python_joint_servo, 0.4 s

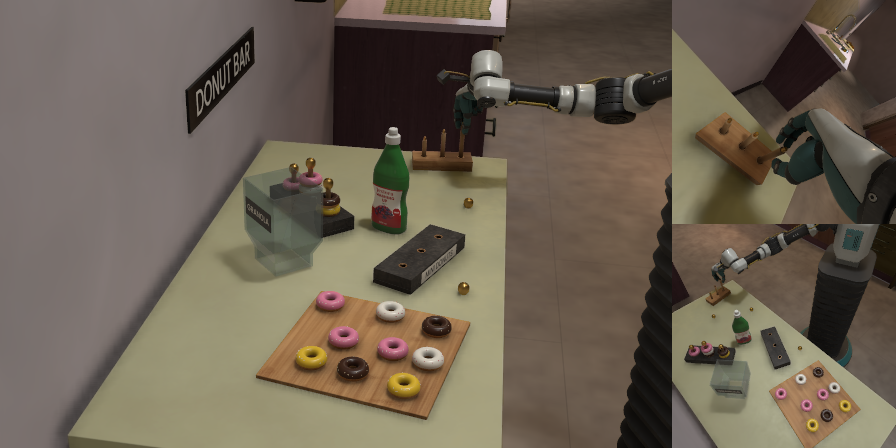R joints 15 56 75 14 -91 81, 367 -709 113, 0 -5 -100, -11 -99 5, 23, tips 15 27 124, 24 66 125, 7 66 125, -10 40 66, -22 39 60. Torso joints 451. Base. Camera 1190 1389 935, -20 -87 -45, -98 22 1
arm.servo_j([0.260, 0.980, 1.315, 0.250, -1.587, 1.421])
arm.gripper.move(0.023)
arm.move_thumb(0.015, 0.027, 0.124)
arm.move_index(0.024, 0.066, 0.125)
arm.move_middle(0.007, 0.066, 0.125)
arm.move_ring(-0.010, 0.040, 0.066)
arm.move_little(-0.022, 0.039, 0.060)
torso.move(0.451)
base.move(0.000, 0.000, 0.000)

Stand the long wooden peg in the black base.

arm.servo_j([0.257, 0.983, 1.314, 0.253, -1.585, 1.421])
arm.gripper.move(0.011)
arm.move_thumb(0.015, 0.033, 0.124)
arm.move_index(0.024, 0.060, 0.125)
arm.move_middle(0.006, 0.059, 0.125)
arm.move_ring(-0.010, 0.041, 0.065)
arm.move_little(-0.021, 0.039, 0.060)
